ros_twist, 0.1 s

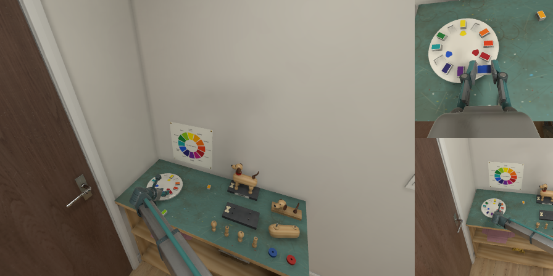R 632 736 82, 78 2 -63, -1 -100 -4, 30. Base. Camera 38 205 894, 79 34 -51, 39 -92 0

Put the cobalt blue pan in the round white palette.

twist: {linear: {x: 0.068, y: 0.185, z: -0.008}, angular: {x: -0.02, y: -0.12, z: 0.66}}
gripper: {position: 0.026}
cmd_vel: {linear: {x: 0.000, y: 0.000}, angular: {z: 0.00}}
